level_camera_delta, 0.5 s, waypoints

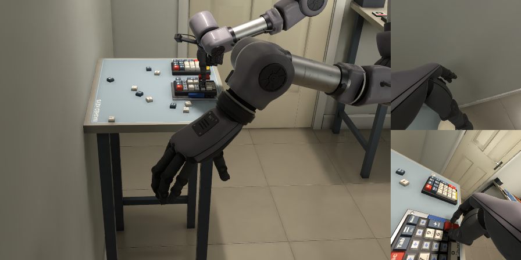R 54 650 1458, 0 100 0, 26 0 96, 5, tips 14 32 124, 21 58 126, 5 45 63, -12 43 56, -28 40 51. L 12 486 650, 0 100 0, 94 0 35, 96, tips 15 12 123, 26 -105 124, 5 -106 125, -16 -106 122, -40 -102 103. Base. Camera 700, 2 51 86, 100 -4 0

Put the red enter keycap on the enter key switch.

R500503500500500500506t500496500i500505500m500500500r500500500l500500500 L500500500 B500500500
